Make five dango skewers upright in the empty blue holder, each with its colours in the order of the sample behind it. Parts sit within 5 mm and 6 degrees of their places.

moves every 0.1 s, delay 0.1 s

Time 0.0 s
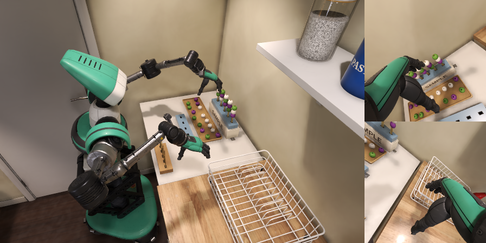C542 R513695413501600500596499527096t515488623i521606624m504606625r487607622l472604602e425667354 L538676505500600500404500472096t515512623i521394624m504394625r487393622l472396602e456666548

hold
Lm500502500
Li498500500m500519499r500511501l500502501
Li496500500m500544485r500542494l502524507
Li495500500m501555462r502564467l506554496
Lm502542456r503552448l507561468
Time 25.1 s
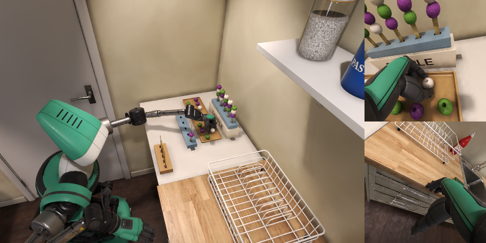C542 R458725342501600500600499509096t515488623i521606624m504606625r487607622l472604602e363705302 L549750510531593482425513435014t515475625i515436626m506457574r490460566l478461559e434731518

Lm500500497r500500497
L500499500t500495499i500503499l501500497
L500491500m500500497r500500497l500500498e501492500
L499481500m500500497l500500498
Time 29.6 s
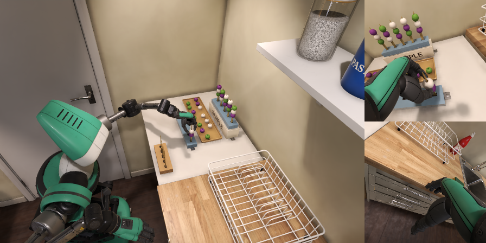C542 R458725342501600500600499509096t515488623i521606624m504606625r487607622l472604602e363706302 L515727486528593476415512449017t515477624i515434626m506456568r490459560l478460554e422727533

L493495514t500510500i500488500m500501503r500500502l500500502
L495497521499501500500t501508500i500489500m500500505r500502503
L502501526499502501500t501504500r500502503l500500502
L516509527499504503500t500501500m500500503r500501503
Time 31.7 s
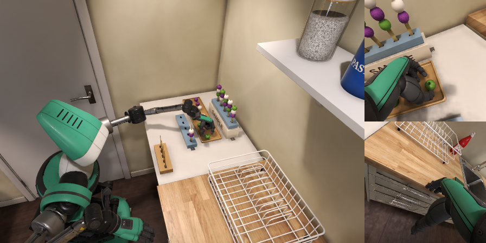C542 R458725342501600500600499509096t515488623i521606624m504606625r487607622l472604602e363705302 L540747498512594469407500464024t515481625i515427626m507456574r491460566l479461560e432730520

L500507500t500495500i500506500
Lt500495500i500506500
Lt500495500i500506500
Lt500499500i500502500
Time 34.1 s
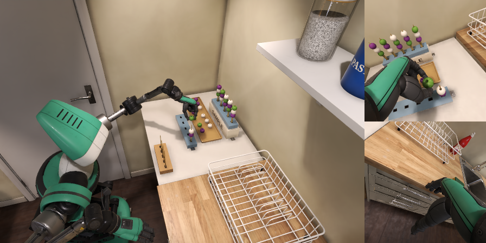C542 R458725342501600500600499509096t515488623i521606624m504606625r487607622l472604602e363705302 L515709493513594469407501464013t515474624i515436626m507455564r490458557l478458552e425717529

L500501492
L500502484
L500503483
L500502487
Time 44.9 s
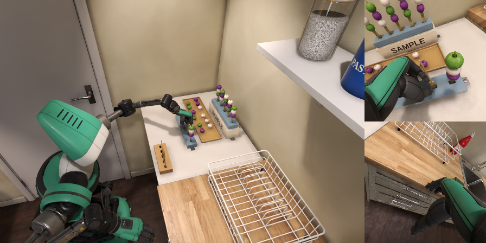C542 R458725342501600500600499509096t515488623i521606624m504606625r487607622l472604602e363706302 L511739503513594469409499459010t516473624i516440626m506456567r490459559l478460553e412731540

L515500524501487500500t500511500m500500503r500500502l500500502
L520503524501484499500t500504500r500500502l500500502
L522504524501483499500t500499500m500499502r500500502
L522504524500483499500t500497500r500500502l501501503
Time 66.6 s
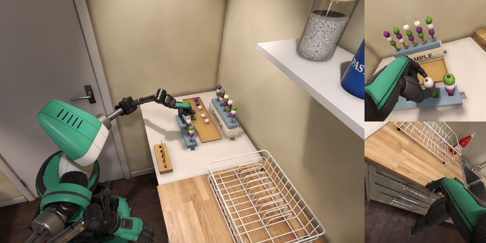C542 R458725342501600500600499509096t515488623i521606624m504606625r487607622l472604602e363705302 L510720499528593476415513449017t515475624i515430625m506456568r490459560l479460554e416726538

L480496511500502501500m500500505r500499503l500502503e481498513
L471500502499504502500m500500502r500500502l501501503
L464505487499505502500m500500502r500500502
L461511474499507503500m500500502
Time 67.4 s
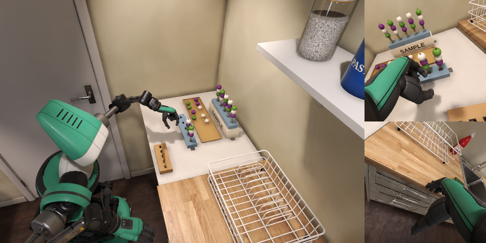C542 R458725342501600500600499509096t515488623i521606624m504606625r487607622l472604602e363705302 L488723492521593472409508459020t515478624i515429625m506457573r490459565l479461559e404727546

L476513454499508504500e514499492
L480512456499507504500
L485509466499506503500
L490506477499504502500
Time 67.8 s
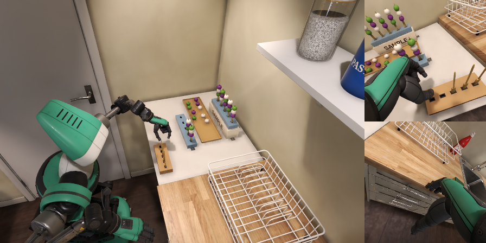C542 R458725342501600500600499509096t515488623i521606624m504606625r487607622l472604602e363705302 L476729470512594468405502470020t515478624i515429625m506457574r490460566l479461559e409727543

L495503488
hold
hold
hold
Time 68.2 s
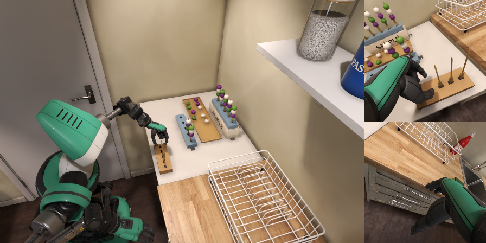C542 R458725342501600500600499509096t515488623i521606624m504606625r487607622l472604602e363705302 L473731464510594467404501474020t515478624i515429625m506457574r490460566l479461559e412728541

L502504495t500495500i500505500
L503510490
L504514485t500495500i500505500
L503515485t500496500i500505500
L503514488t499496500i500505500
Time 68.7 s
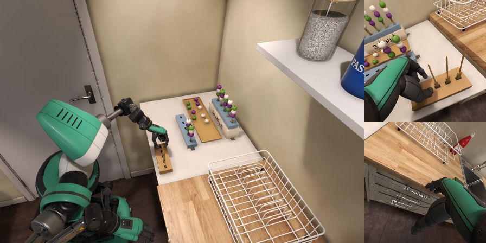C542 R458725342501600500600499509096t515488623i521606624m504606625r487607622l472604602e363705302 L474735460509594467404500474014t516473624i515433625m506457574r490460566l479461559e414729539

L502512492t499496500i500505500
L500507496t499496500i500505500
Lt500496500i500505500
L500500500t500495500i500506500
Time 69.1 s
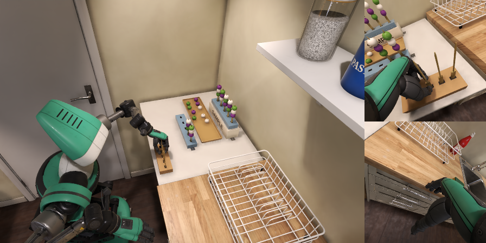C542 R458725342501600500600499509096t515488623i521606624m504606625r487607622l472604602e363705302 L475740456509594467403501474006t515469624i515439626m506457574r490460566l479461559e416731538

Lt501495500i501506500
Lt500495500i501506500
Lt500495500i501506500
Lt500495500
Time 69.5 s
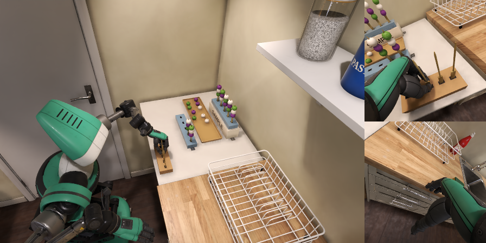C542 R458725342501600500600499509096t515488623i521606624m504606625r487607622l472604602e363705302 L475740456509594467404501474000t515463625i516445626m506456574r490460566l479461559e416731538

Lt500497499i500505498
Lt501492497i501508497m500500497r500500497l500499498
Lt501491496l501500497
Lt501489496i501505498m500500497r500500497l501499497
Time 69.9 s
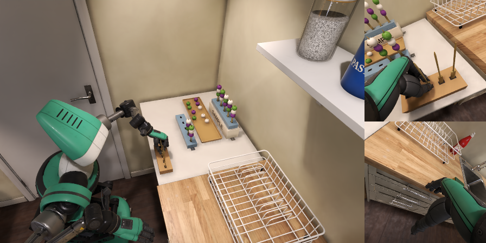C542 R458725342501600500600499509096t515488623i521606624m504606625r487607622l472604602e363705302 L475740456509594467404501474000t515464625i517449625m506456573r490460566l479461559e416731538

L499498500t501490497i501504498m500500497r500500497l501499497
L499489500m500500497r500500497
L500479501
L502473506m500500497r500500497l500500498
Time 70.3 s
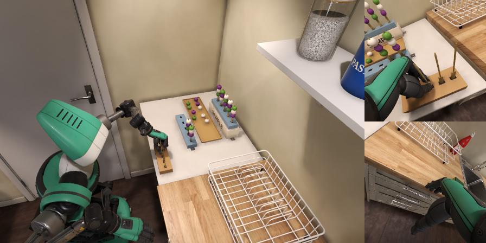C542 R458725342501600500600499509096t515488623i521606624m504606625r487607622l472604602e363705302 L475738456509594467404500474000t515464625i517450625m506456569r490460561l479460555e417730537

L505473514e497488503
L510480530500499500500m500500497r500499497l500500498e487491510
L515487544500497500500
L519492552500497500500
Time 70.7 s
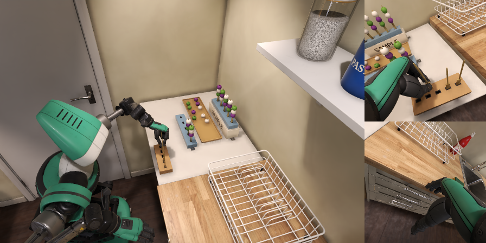C542 R458725342501600500600499509096t515488623i521606624m504606625r487607622l472604602e363705302 L477729460510594467404501474000t515464625i517450625m506456566r490460559l479460553e415726538

L521494552500497500500i500503499m500499498r500499499l500499499
L525498551500497500500
L529501549500497500500
L532505547500497500500
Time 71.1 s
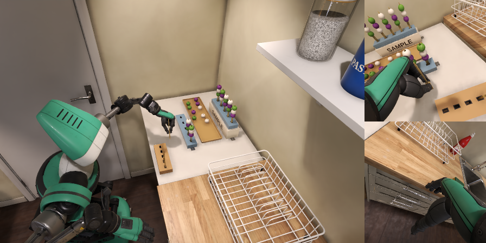C542 R458725342501600500600499509096t515488623i521606624m504606625r487607622l472604602e363705302 L486726484511594467405500469000t515464625i517449625m506456564r490458557l478459552e407727544

L534507544500496499500e498501501
L536509541501496499500e503500498
L535509538501497499500
L528509528
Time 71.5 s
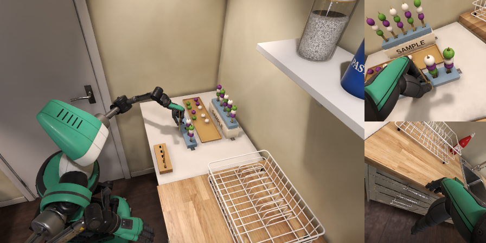C542 R458725342501600500600499509096t515488623i521606624m504606625r487607622l472604602e363705302 L500728504512594468406500465000t515463625i517449625m506455563r490458557l478459552e406728544

L519507519500498500500
L509503509
hold
L500499500
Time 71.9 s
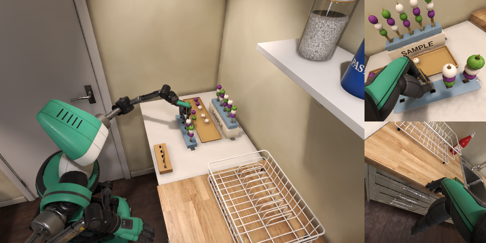C542 R458725342501600500600499509096t515488623i521606624m504606625r487607622l472604602e363705302 L509731513512594468407499463000t515463625i517449625m506455563r490458557l478459552e409729542

hold
L500500499t503490497i501504498r499499499
L499501499
L498503500500499500500
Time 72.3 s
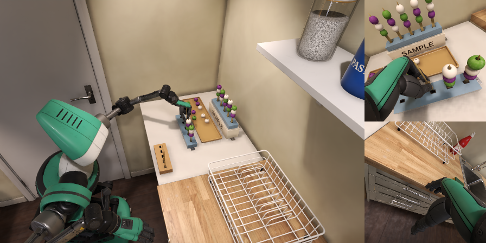C542 R458725342501600500600499509096t515488623i521606624m504606625r487607622l472604602e363705302 L509731513513594468407500463000t515463625i517449625m506455563r490458557l478459552e409729542

L498504500500498500500
L498504500
L498503499500499500500
L498503500500499500500
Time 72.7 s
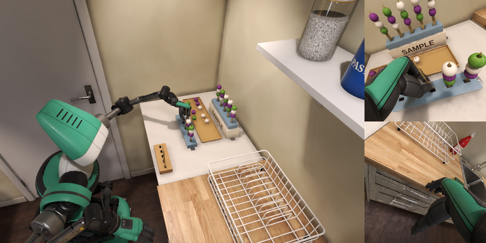C542 R458725342501600500600499509096t515488623i521606624m504606625r487607622l472604602e363705302 L508733513513594469408500461000t516463625i517449625m506455563r490458556l478459552e408729543

L499503500500499500500
L499503500
L499503499
L500503500
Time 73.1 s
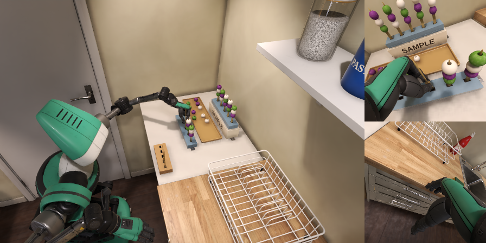C542 R458725342501600500600499509096t515488623i521606624m504606625r487607622l472604602e363705302 L508735513514594469408500460000t516463625i517449625m506455563r490458556l478459552e407730543

L500503500
L500504500
L500505500
L500505500
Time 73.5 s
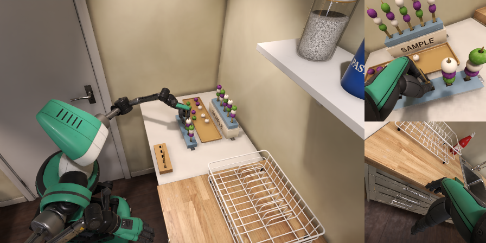C542 R458725342501600500600499509096t515488623i521606624m504606625r487607622l472604602e363705302 L508736513514594469408500460000t516463625i517449625m506455563r490458556l478459552e407730544

L499505500
L499506500
L500506500
L500505500
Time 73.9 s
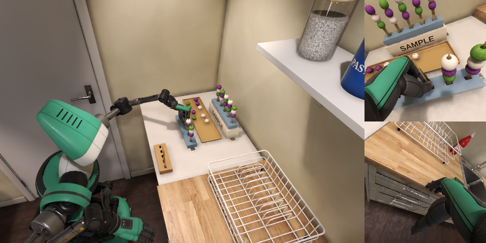C542 R458725342501600500600499509096t515488623i521606624m504606625r487607622l472604602e363705302 L507739513514594469409500460000t516463625i517449625m506455563r490458556l478459552e406731544

hold
hold
hold
L500501500t501495498i500502499
L500502500t500501500i500499500
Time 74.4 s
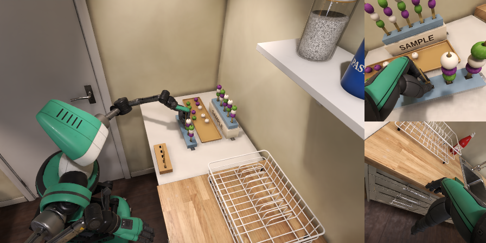C542 R458725342501600500600499509096t515488623i521606624m504606625r487607622l472604602e363705302 L507740513514594469408500460000t516463625i517449625m506455563r490458556l478459552e406732544

hold
Lt500501500i500497501
L500499500t500501500i499496501
L499496502t500501499i499495501
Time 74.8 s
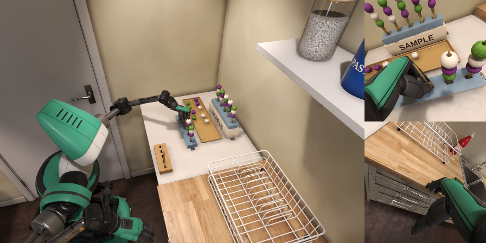C542 R458725342501600500600499509096t515488623i521606624m504606625r487607622l472604602e363705302 L508740513514594469408500460000t515467625i517450625m506455563r490458556l478459552e406732544

L496494508t500507499i498485501m500501504r500501502l500501502
L495493516500499500500t500511499i498482500m500500506r500502506l500502505
L498494525500494500500t500515500i499481499m500500506
L503496532500489500500t500517500i500483499m500500504
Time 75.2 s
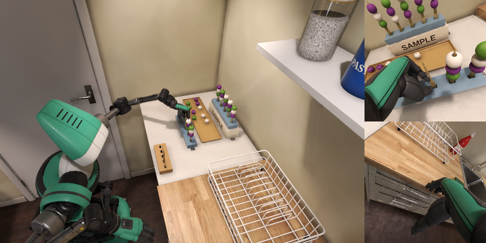C542 R458725342501600500600499509096t515488623i521606624m504606625r487607622l472604602e363705302 L507739515514594469409500460006t515470624i516442627m506456565r490458557l478460553e404731545

L508500535500485500500t500512500r500500502l501500502
L512502536500483500500t500505500i500494500m500501504r500500502
L513503536501482500500t500499500l501500502e504496498
L512503536501481499500r500500502
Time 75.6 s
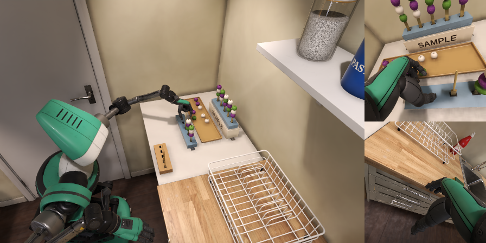C542 R458725342501600500600499509096t515488623i521606624m504606625r487607622l472604602e363705302 L509738530519594472418499442033t515488624i515422626m507456571r490460563l478461557e404731545

L512503536501481499500r500500502l500500502
L512503535500482500500
L512502533500483500500r500500501
L511502529501485500500
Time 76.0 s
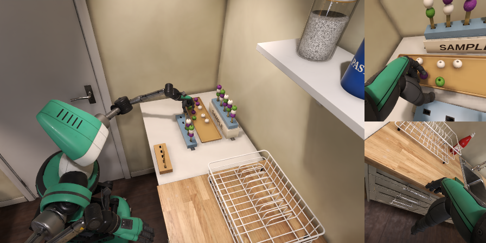C542 R458725342501600500600499509096t515488623i521606624m504606625r487607622l472604602e363705302 L514740544526594478434500425031t515486624i515422626m506457574r490460565l478461559e408729543

L508501521501489500500
L505501514501492499500
L502500508
hold
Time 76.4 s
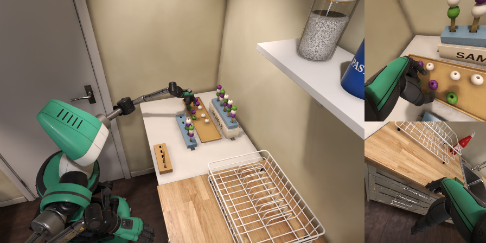C542 R458725342501600500600499509096t515488623i521606624m504606625r487607622l472604602e363705302 L518740556530594483450500413031t515485624i515422626m506457574r490460566l478461560e412729541

hold
hold
hold
hold
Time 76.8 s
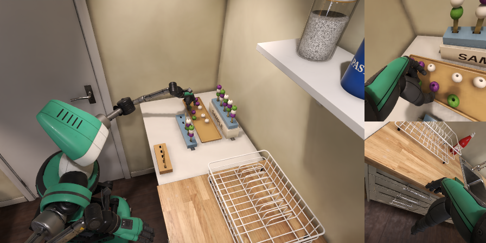C542 R458725342501600500600499509096t515488623i521606624m504606625r487607622l472604602e363705302 L518740556530594484451501413031t515485624i515422626m506457574r490460566l478461560e412729541

hold
L500501499i500501500
L502506498t500495500i500505500
L504511497
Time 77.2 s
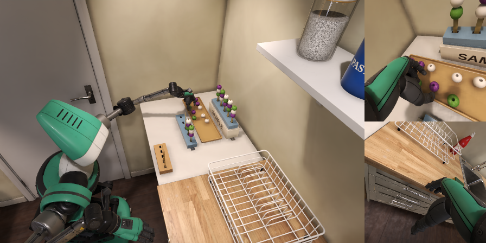C542 R458725342501600500600499509096t515488623i521606624m504606625r487607622l472604602e363705302 L518741556530594484451501413031t515485624i515422626m506457574r490460566l478461560e412729541

L505516497t500495500i500505500
L505518497t500496500i500506500
L503517498t500496500
L501513499t500496500i500506500
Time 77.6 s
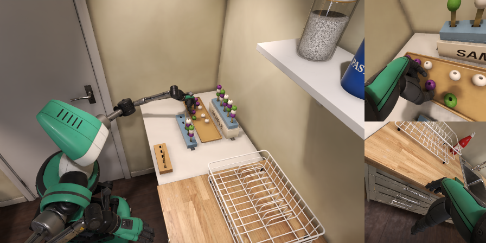C542 R458725342501600500600499509096t515488623i521606624m504606625r487607622l472604602e363705302 L520747555530594484451501413023t515480624i515428626m507457574r490460566l478461560e412731540

L499508500t500496500i500506500
Lt500496500i500506500
Lt500496500i500506500
Li500504499
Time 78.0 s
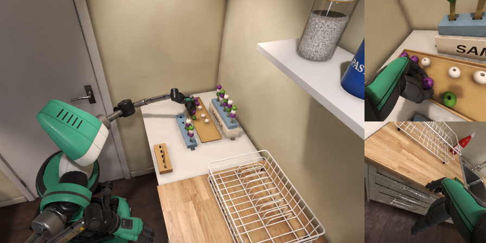C542 R458725342501600500600499509096t515488623i521606624m504606625r487607622l472604602e363705302 L520751555530594484451501413016t516476624i515434626m507457574r490460566l478461560e412733541

Lt500493498i501508497m500500498r500500497l501500498
Lm500500497
Lt500490498i501509498m500500497r500500497l501499497
L500498500m500500497r500500497l501499497
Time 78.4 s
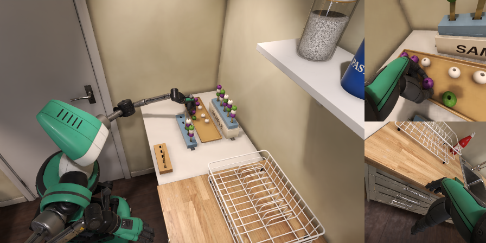C542 R458725342501600500600499509096t515488623i521606624m504606625r487607622l472604602e363705302 L520751555530594484451501413014t515476624i515436625m507457572r490460564l479461558e412733541

L500490500m500500497
L499480499t501492499m500500497r500500497l500500498
L497469494500502500500m500500497r500499497l500500498e505487498
L494462487500506501500e502484499
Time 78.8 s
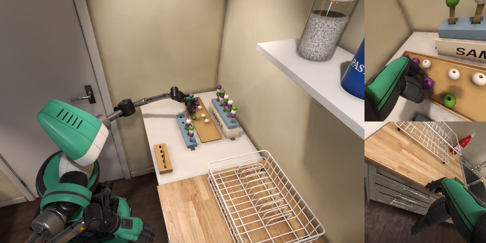C542 R458725342501600500600499509096t515488623i521606624m504606625r487607622l472604602e363705302 L520747555530594484451501413013t514475624i515436626m507457568r490460561l479460555e413731540

L490460476500510500500t502491498m500500497r500499498l500499498
L486464468500514500500
L484466464500516500500
L484467462500517500500
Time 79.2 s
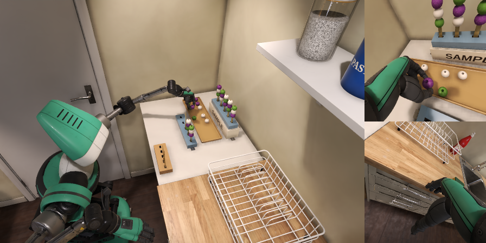C542 R458725342501600500600499509096t515488623i521606624m504606625r487607622l472604602e363706302 L518733547528594481443501418014t515475625i515436626m507456566r490459558l478460553e412726541

L484467462500517500500
L484468462499516501500
L485471466499515501500
L487475471500513500500
